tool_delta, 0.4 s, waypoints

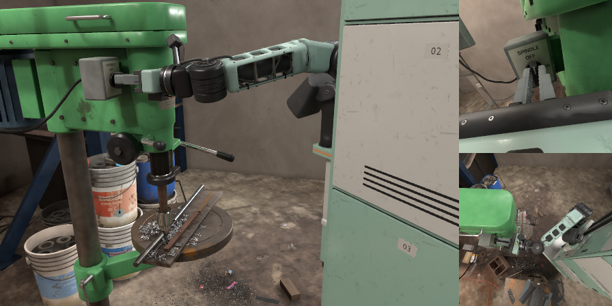R -251 98 862, -92 1 40, 40 5 92, 12. Camera 627, -1 31 95, 100 2 0

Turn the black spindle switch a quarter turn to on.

R500500499500501587489
